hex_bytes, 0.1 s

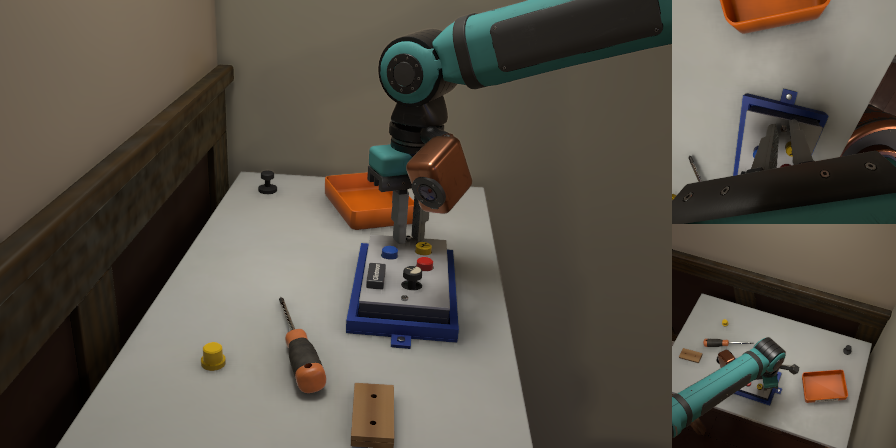R 110 418 889, 0 100 0, 94 0 35, 17. Camera 470, 1 42 91, 100 -3 0

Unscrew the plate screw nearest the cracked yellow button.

8008008007FE7FFA9ED88
